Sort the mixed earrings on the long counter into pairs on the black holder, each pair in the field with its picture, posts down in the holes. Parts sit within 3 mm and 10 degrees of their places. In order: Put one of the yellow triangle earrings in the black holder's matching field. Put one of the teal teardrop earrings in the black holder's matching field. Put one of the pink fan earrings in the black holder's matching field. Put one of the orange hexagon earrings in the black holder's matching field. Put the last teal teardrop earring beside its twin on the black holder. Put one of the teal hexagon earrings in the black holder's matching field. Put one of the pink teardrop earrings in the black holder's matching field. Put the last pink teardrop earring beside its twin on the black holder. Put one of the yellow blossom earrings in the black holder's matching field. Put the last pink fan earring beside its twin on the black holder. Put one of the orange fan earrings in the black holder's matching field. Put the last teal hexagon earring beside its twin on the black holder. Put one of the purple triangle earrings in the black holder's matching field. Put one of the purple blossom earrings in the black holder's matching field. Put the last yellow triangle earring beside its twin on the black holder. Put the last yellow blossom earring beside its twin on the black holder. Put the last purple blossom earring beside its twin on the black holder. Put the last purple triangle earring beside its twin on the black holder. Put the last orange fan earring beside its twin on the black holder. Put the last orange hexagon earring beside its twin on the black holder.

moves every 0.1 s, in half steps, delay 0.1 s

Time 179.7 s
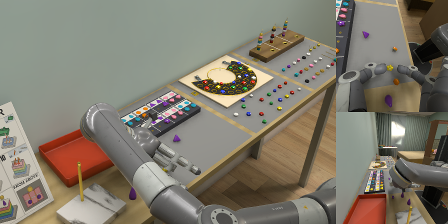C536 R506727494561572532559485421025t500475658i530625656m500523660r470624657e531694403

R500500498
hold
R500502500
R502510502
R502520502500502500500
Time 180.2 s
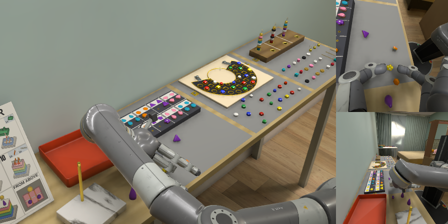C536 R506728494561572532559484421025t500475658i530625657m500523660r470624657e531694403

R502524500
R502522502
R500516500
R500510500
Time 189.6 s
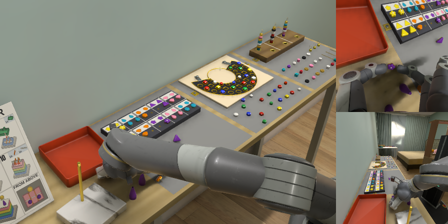C536 R477734492499580560595482526023t500476658i530622659m500522660r470623658e558651399

R500502500
hold
hold
hold
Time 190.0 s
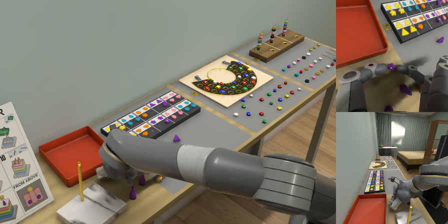C536 R477734492499580560595482526023t500476658i530622659m500522660r470623658e558651400

Rt500506500i500503498m500495500
hold
Rm500495500
Rt500504500m500495500
Rt500503500m500495500
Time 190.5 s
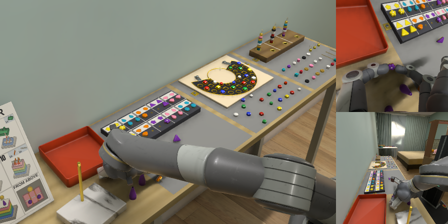C536 R477734492499580560595482526013t500481658i530624657m500517660r470623658e558651400

Rt500499499m500498499r500501499
Rt500500498i500495504m500498498r500499501
Ri500493506r500497502
Rt500503498m500497499r500497503
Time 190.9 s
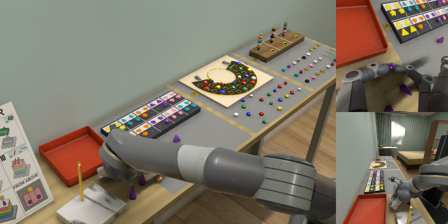C536 R477734492499580560595482526012t500480658i530622659m500516660r470622659e558651400

Rt500503499i500494505r500497502
Ri500495504r500495504
hold
R500494500t500502499i500497502r500495503
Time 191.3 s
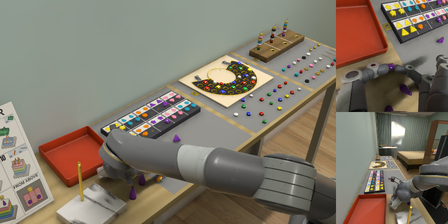C536 R477734492499580560595482526012t500480658i530615665m500516660r470617663e558651400

R500484500
R502462504
R505438510496502500500
R512436527486510499500
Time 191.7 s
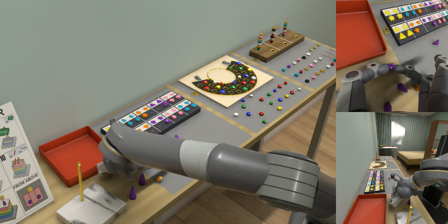C536 R477728493499580560595482526012t500480658i530613666m500516660r470613666e559650400

R523456554474518498500
R533476575464526499500e474476593
R540490587456530502500e458498594
R540496591454528504500e448514593
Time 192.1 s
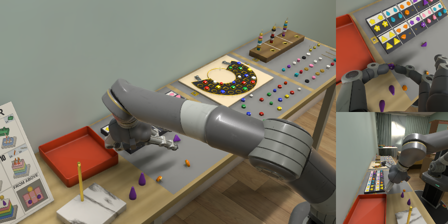C536 R483719505507591541598486514012t500480658i530613666m500516660r470613665e557643414

R538500589457526508500e448522595
R540500587459526510500e452526600
R542500587459526510500e457530608
R541502585459524510500e466532617
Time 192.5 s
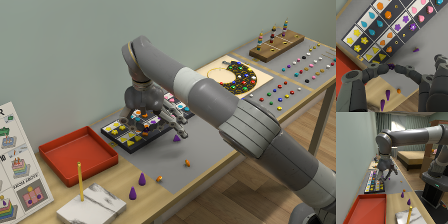C536 R492719524507599508600493497012t500480658i530613666m500516660r470613665e546648435

R537510581463522511500e482528620
R535520575465522513500e500522618
R529528556475516512500e510512591
R517532531487508507500e508506549
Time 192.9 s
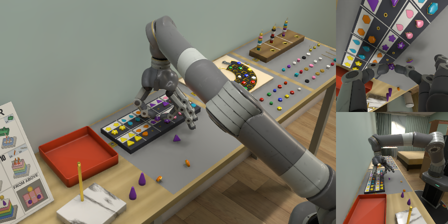C536 R500722541497598479598498481012t500480658i530613666m500516660r470613665e542654462

R505526508
R500516502
R502508500500500500500
hold
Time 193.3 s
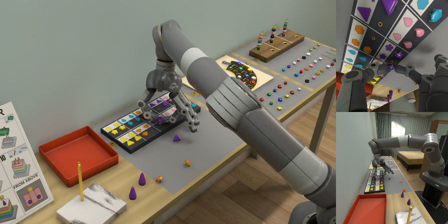C536 R501727543495597476598500479012t500480658i530613666m500516660r470613665e542655469

R500500500
hold
hold
R500502500502496502500
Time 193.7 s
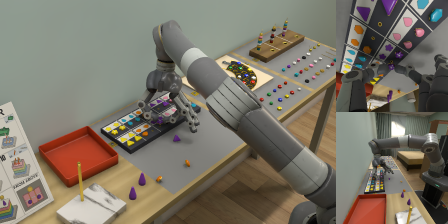C536 R501727543495597475598500479012t500480658i530613666m500516660r470613665e542655469

R500508498506490503500
R500510496506490503500
R500510498504492502500
R500510502
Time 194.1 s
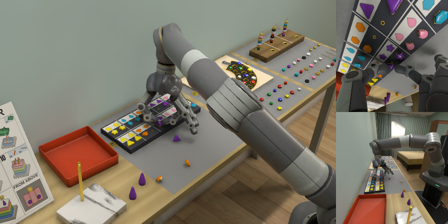C536 R501729542494598479599502485012t500480658i530613666m500516660r470613665e542654466

R500510500
hold
hold
R500500500500496500500
